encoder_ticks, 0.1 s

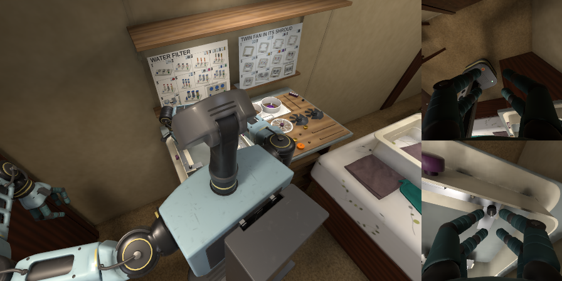R joints 88 15 -100 65 -97 89 -136, 567 -121 54, 3 -22 -97, 99 10 1, 22, tips 18 -19 131, 19 19 131, -19 15 130, -19 -14 130. L joints 122 73 -119 83 -72 97 -22, 453 445 178, -9 -15 -98, 86 -50 0, 33, tips 18 25 131, 19 -25 131, -19 -25 131, -19 25 131. Torso joints 646. Base. Camera -153 162 828, 59 -38 -72, -59 -81 -6
3051,2223,914,2786,943,3057,505,22,18,-19,131,19,19,131,-19,15,130,-19,-14,130,3434,2881,695,2994,1228,3146,1803,33,18,25,131,19,-25,131,-19,-25,131,-19,25,131,646,0,0,2048

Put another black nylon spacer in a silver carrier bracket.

3080,2250,927,2826,957,3087,537,23,18,-20,131,19,20,131,-19,19,131,-19,-17,131,3435,2881,695,2994,1227,3146,1804,33,18,25,131,19,-25,131,-19,-25,131,-19,25,131,646,0,0,2048
